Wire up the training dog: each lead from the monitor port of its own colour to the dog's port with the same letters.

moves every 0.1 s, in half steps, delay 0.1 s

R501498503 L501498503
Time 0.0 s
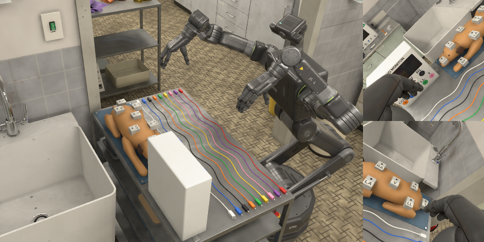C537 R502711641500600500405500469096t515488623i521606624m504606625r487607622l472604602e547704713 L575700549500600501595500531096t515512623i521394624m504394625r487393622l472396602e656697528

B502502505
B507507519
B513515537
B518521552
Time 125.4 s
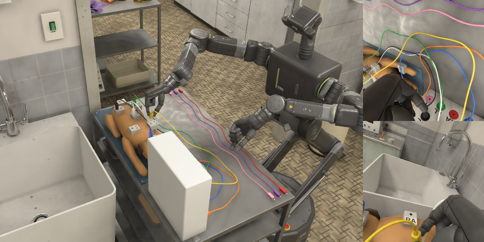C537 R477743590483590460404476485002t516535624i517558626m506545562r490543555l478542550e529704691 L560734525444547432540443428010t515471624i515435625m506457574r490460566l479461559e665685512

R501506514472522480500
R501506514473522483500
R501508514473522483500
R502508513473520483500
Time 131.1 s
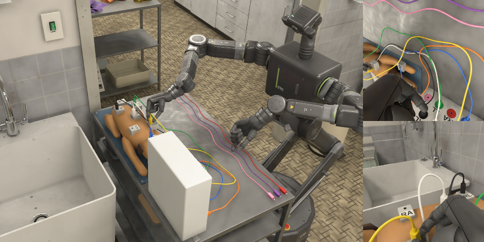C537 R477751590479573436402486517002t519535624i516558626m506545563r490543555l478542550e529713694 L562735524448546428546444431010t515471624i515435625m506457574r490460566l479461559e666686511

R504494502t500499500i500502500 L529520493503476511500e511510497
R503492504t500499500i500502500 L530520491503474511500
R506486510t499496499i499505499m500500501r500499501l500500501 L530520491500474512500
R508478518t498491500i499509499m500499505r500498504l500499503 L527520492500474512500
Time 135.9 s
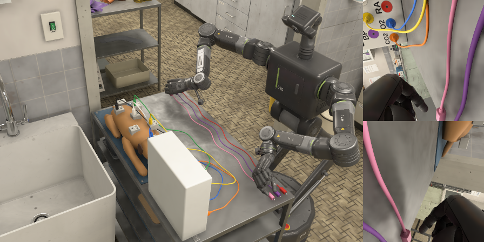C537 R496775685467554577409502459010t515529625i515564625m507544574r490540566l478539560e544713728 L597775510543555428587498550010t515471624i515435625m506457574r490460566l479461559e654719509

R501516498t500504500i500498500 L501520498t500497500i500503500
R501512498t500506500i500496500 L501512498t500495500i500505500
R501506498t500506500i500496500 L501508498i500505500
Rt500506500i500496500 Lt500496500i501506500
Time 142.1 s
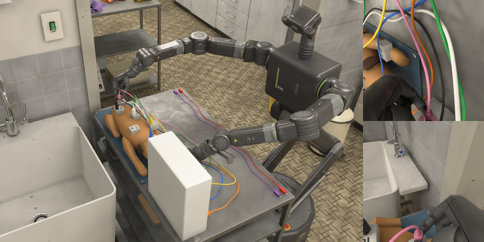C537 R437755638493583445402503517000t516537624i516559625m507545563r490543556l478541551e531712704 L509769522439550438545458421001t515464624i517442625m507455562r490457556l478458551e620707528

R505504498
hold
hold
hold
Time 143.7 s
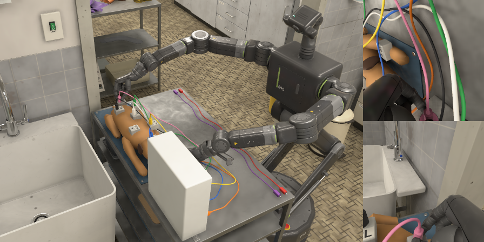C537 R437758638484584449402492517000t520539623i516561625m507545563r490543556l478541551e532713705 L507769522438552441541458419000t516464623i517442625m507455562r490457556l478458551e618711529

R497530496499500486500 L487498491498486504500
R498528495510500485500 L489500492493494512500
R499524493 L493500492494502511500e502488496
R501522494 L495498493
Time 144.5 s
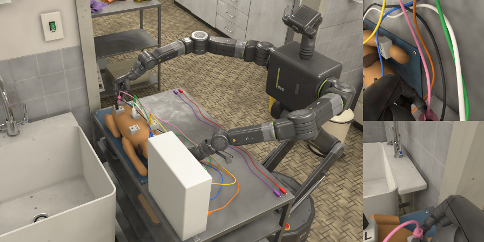C537 R437757638492584446402502517000t519537624i516560625m507545563r490543556l478541551e531712702 L508769522441550436548458423000t515464623i517442625m507455562r490457556l478458551e618706529

L508498502499498502500
R504492497 L504498500
Rt502531485i506470485 L503496499
hold
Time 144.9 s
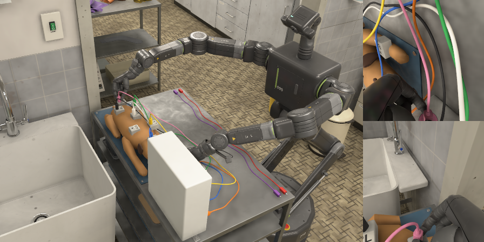C537 R436757638495584445402505517000t519537624i516559625m507545563r490543556l478541551e531712702 L508769522441549435549458424000t514464623i517442625m507455562r490457556l478458551e618705529

hold
hold
hold
L504496500
Rt502532484
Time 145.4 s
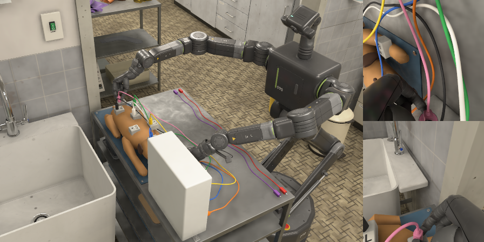C537 R436757638495584445402505517000t519537624i516560625m507545563r490543556l478541551e531712702 L508769522441549435549458424000t514464623i517442625m507455562r490457556l478458551e619705529

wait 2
R504494497t501517494i503484494 Lt504472488i505529486m500500501r500500501l500500501
R504496497t500499500i500499500 L503496499t503486495i502515494m500500502r500501502l501502502
Ri500501500 Lt501504500i499498499m500501507r500501505l501503505
R503496499t500499500i500501500 L504494500t501510501i499491500m500501510r500502505l501502507
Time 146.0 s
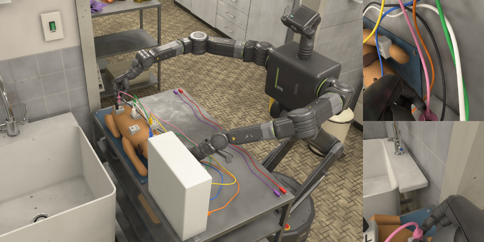C537 R436757638495583445402505517002t519536624i515561626m507545563r490543556l478541551e531712702 L508769522441549435549458424001t515464623i516441626m507455564r490458557l478460552e619705529

R504494500t500499500i500502500 Lt500511501i498491500
R505492503t501498500i500502500 L507496504i499492500m499500505r500500502
R504484509t499491500i500507500m500499504r500498504l500500502 L512494511t500503500i500498500r500500502l500500502
R503476515t498492500r500499504l500499503 L519486520m500500501r500500502
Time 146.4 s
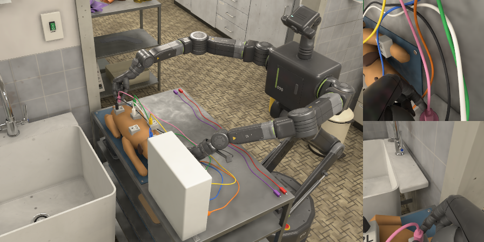C537 R437756638495583445401505516006t519534624i515564626m507545563r490543556l478541551e531712702 L508768522442549435549458424015t515475624i515432625m506456573r490459562l479461558e619704529

R506462522506498501500t497494500i500503500m500499508r500498507l501498506 L531476531502494501500t500499500m500500501r500500502e515478490
R511452529515496501500m499499507 L539464542503484504500r500500502e521476486
R522446535528494504500m499500506r500500503l500500503 L544450549502474508500
R536448538534490505500t499500500m500500502r500500502l500500502 L546440553503468511500r500501501
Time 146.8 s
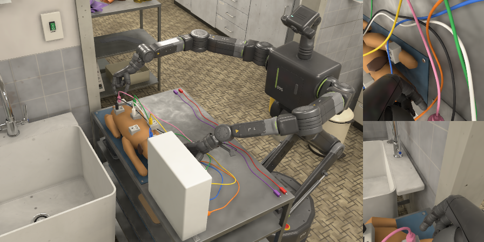C537 R438749643496587451401503515014t516526624i515568626m506543571r490541563l479539557e532708706 L514763529445548432555459427015t515474624i515432625m506457574r490459565l478461560e623698526

R551454540537488504500m500500502r500500502l500500502 L556438547503466511500r500501501
R565462544538488505500t499503500i499497500m500500502r500499503e523470549 L568448537503464511500t500498500i500502500
R573470542538488505500t500508498i500492498m500500501r500500501 L581470515503464511500t500496499i500504499
R575476541537490504500t500502500i500497500m500501501r500500501 L590490494503464511500t501486496i501514496m500500498r500500498l501500498
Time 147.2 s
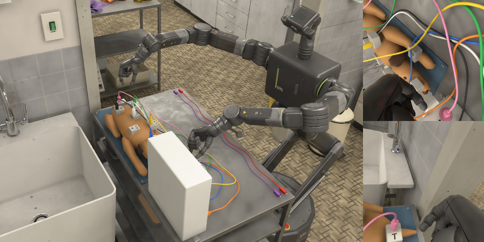C537 R448741652495597474400497507012t515528624i515567626m506543574r490540566l478539559e537702715 L527752537459546421573465442013t515473624i516433625m506457574r490460566l478461560e628694523

R575486541538490502500t500508498i501491498m500500499r500500499 L594506478503464511500t500499500i500501500m500499500r500499500l501500500
R576496544539488503500t502515496i503484495m500500497r500500497l501500498 L593514471503464511500t501490497i501510497m500500498r500500499l500500499e536508476
R574510543538488502500t500498501i500502501m500500501r500500501l500500501 L592516470501464510500t499506502i499494502m500500501r500500501l500500501
R574522543537488504500i499508502m500500501r500500501 L591514472501464510500t501495499i501506499m500500499r500500499l500500499
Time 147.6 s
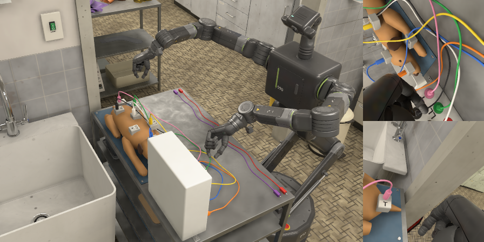C537 R463739662493600500400493498000t516539622i517553622m506543572r490540564l479539558e542702725 L546753533476546414588473461000t516464622i516442623m506456573r490460565l479461559e637696518

R571532541537488504500m500500502 L592516473502464508500t499507502i499493502m500500501r500500501l500500501
R570538538538488505500 L593516471504464509500i499496501m500500501
R568540537538490502500t500498500l501500500 L592516470504464509500e531512485
R570540538538490502500 L592514469501464510500
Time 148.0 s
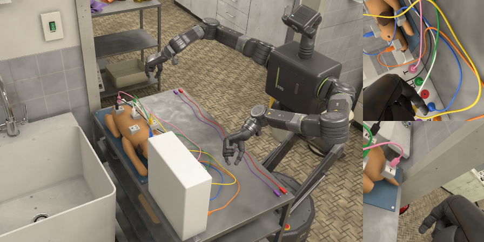C537 R477746672488596525401491488009t515530625i516564625m506543574r490540566l478539560e547706732 L565756527495547412597480484008t515470624i515437625m506456574r490460566l478461560e644700514

R569542540538490502500 L591512470501464510500
R567542539537488504500 L592514470501464510500
R570542538538488505500 L592516469504462509500
R570542538538490505500 L592516469501464510500e542516486
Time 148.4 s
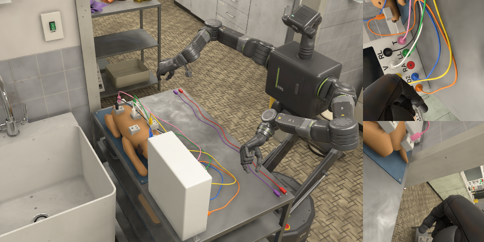C537 R491754681483586548403493478010t515529624i516564625m506543574r490540566l479539560e552710737 L584760521513548413599487508009t515471624i515436625m506456574r490460566l478461560e653704510

R566546538537490504500 L592516470501464510500
R557548533537490504500 L583518473501464510500
R537552520537488504500 L558534477504464509500
R519556506537488504500 L532548483504466509500
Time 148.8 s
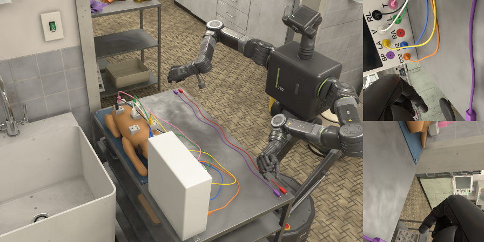C537 R503764689476570567405497470010t515529624i516564625m506543574r490540566l479539560e553713738 L602763515531551420594494533009t515471624i515436625m506456574r490460566l478461560e660709508

R504548497530492503500e462498461 L508546490502472508500
R500534496522494501500 L497534496502478505500
R499516497511498501500 L498518499
R503504499504500500500
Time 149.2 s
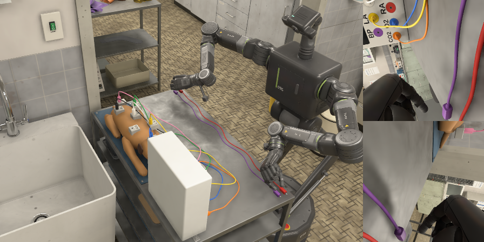C537 R503772689471555578407502464010t515529624i516564625m506543574r490540566l479539560e547713732 L605772514543555428587498550009t515471624i515436625m506456574r490460566l478461560e656714509

hold
hold
hold
hold
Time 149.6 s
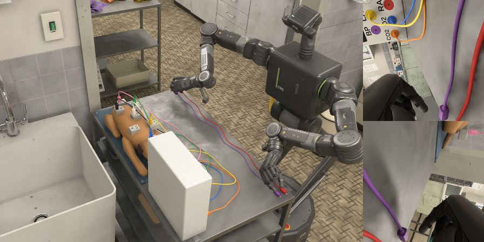C537 R504772689471555579407502464010t515529624i516564625m506543574r490540566l479539560e547713732 L605773514543555428587498550009t515471624i515436625m506456574r490460566l478461560e656714509

R500498500
R499498502 L498500499
hold
R500498500
hold
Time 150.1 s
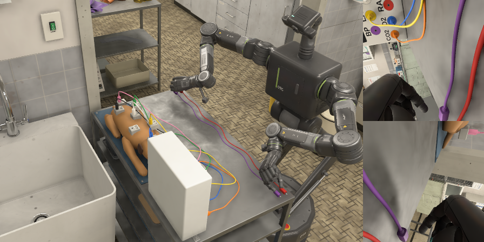C537 R503772689471555578407502464010t515529624i516564625m506543574r490540566l479539560e547713732 L604773514543555428587498550009t515471624i515436625m506456574r490460566l478461560e656715509

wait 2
R503504499 L503506499
R501512498 L501512498
R501518498 L501520498499500502500e492506502
R501522498 L499522497
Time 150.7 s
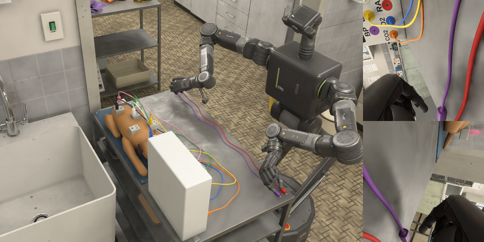C537 R503774689471555579407502464010t515529624i516564625m506543574r490540566l479539560e546713731 L604775514543555428587498550009t515471624i515436625m506456574r490460566l478461560e655716509

R501520498500498500500 L501522498
R501518498t500503500i500497500 L500518500500498500500t500497500i500502500
R501512498t500505500i500495500 L500512500t500495500i500504500
R501506498t500505500 L501506498
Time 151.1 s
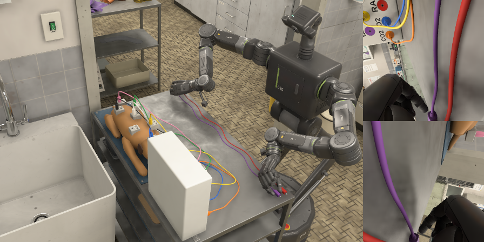C537 R503779689470555578407502463008t515530624i516563626m506543574r490540566l479539560e545714730 L604779514543555428586498550008t515470624i515437625m506456574r490460566l478461560e654718509

Rt500505500i501495500 Lt500496500i500504500
Rt500499500i500496500 L503500499t500496500i500504500
Rt501512496i502488496m500500499r500500499l500500499 Lt501496499i501505499
Rt503524490i504477489m500500497r500500497l500500497 Lt502484494i503516494m500500498r500500498l501499498
